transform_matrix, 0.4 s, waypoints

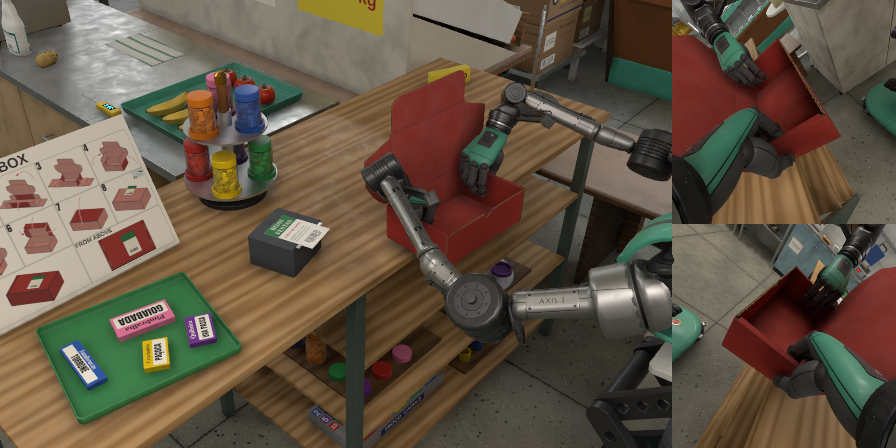R 569 -123 951, -2 0 -100, 2 100 0, 4, tips 16 36 125, 21 56 125, 4 55 125, -12 54 122, -28 53 109. L 570 123 952, -1 0 -100, 0 100 0, 5, tips 15 -33 124, 20 -52 125, 4 -54 125, -12 -55 122, -27 -56 109. Base. Camera -114 1103 1820, 56 -60 -58, -73 -68 -1
right matrix: -1.000 0.016 -0.015 0.569 0.016 1.000 0.003 -0.123 0.015 0.003 -1.000 0.951; gripper: 0.004; thumb: 0.016 0.036 0.125; index: 0.021 0.056 0.125; middle: 0.004 0.055 0.125; ring: -0.012 0.054 0.122; little: -0.028 0.053 0.109
left matrix: -1.000 0.001 -0.008 0.570 0.001 1.000 0.002 0.123 0.008 0.002 -1.000 0.952; gripper: 0.005; thumb: 0.015 -0.033 0.124; index: 0.020 -0.052 0.125; middle: 0.004 -0.054 0.125; ring: -0.012 -0.055 0.122; little: -0.027 -0.056 0.109
base: 0.000 0.000 0.000

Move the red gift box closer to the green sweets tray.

right matrix: -1.000 0.019 -0.014 0.569 0.018 1.000 0.004 -0.122 0.014 0.004 -1.000 0.951; gripper: 0.000; thumb: 0.017 0.054 0.118; index: 0.020 0.047 0.122; middle: 0.005 0.049 0.123; ring: -0.013 0.051 0.121; little: -0.027 0.051 0.108
left matrix: -1.000 -0.004 -0.009 0.570 -0.004 1.000 0.001 0.123 0.009 0.001 -1.000 0.952; gripper: 0.000; thumb: 0.017 -0.049 0.119; index: 0.020 -0.044 0.122; middle: 0.005 -0.051 0.123; ring: -0.013 -0.053 0.121; little: -0.026 -0.055 0.109
base: 0.025 0.035 -0.044
